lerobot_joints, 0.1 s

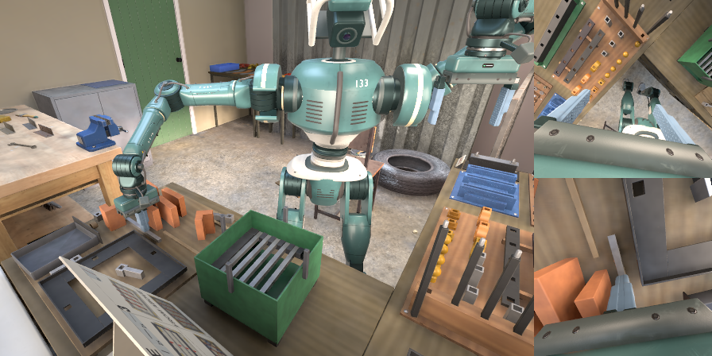R joints 77 90 -102 90 -90 65 119, 337 -560 34, 0 0 -100, 87 -49 0, 0. L joints -13 134 40 114 -43 89 -136, 339 242 395, 0 0 -100, 0 -100 0, 110. Torso joints 423. Base. Camera 972 -78 574, -87 -14 -48, -14 99 -2
{"right_j1.pos": 76.7, "right_j2.pos": 90.3, "right_j3.pos": -102.1, "right_j4.pos": 90.0, "right_j5.pos": -89.9, "right_j6.pos": 64.6, "right_j7.pos": 119.1, "right_grip.pos": 0, "left_j1.pos": -13.0, "left_j2.pos": 134.3, "left_j3.pos": 40.1, "left_j4.pos": 113.8, "left_j5.pos": -42.7, "left_j6.pos": 88.8, "left_j7.pos": -135.5, "left_grip.pos": 100, "t1.pos": 422.9, "forward.pos": 0.0, "left.pos": 0.0, "turn_left.pos": 0.0}

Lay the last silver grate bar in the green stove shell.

{"right_j1.pos": 76.3, "right_j2.pos": 89.1, "right_j3.pos": -102.1, "right_j4.pos": 90.7, "right_j5.pos": -90.5, "right_j6.pos": 64.6, "right_j7.pos": 121.1, "right_grip.pos": 0, "left_j1.pos": -13.2, "left_j2.pos": 134.5, "left_j3.pos": 40.2, "left_j4.pos": 113.5, "left_j5.pos": -42.6, "left_j6.pos": 88.8, "left_j7.pos": -135.6, "left_grip.pos": 100, "t1.pos": 422.5, "forward.pos": -0.2, "left.pos": -0.2, "turn_left.pos": 0.0}
